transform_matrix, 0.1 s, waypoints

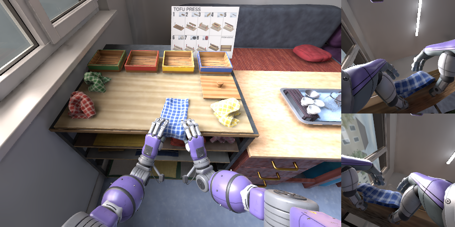R 531 -56 7, 91 39 -11, 13 -1 99, 70, tips 15 4 124, 21 89 125, 4 89 125, -12 90 121. L 535 22 7, 89 -45 -11, -12 0 -99, 69, tips 15 -5 125, 21 -89 125, 4 -89 126, -13 -90 122. Base. Head 0 50. Camera 172 0 541, 64 0 -77, 0 -100 0
right matrix: -0.387 0.126 0.914 0.531 0.921 -0.007 0.391 -0.056 0.056 0.992 -0.113 0.007; gripper: 0.070; thumb: 0.015 0.004 0.124; index: 0.021 0.089 0.125; middle: 0.004 0.089 0.125; ring: -0.012 0.090 0.121
left matrix: -0.448 -0.123 0.886 0.535 -0.893 0.004 -0.451 0.022 0.051 -0.992 -0.111 0.007; gripper: 0.069; thumb: 0.015 -0.005 0.125; index: 0.021 -0.089 0.125; middle: 0.004 -0.089 0.126; ring: -0.013 -0.090 0.122
base: 0.000 0.000 0.000
head: 0.002 0.872

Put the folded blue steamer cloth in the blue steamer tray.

right matrix: -0.386 0.127 0.914 0.529 0.921 -0.006 0.390 -0.056 0.055 0.992 -0.114 0.011
left matrix: -0.447 -0.123 0.886 0.532 -0.893 0.005 -0.450 0.022 0.051 -0.992 -0.112 0.012
head: -0.011 0.874
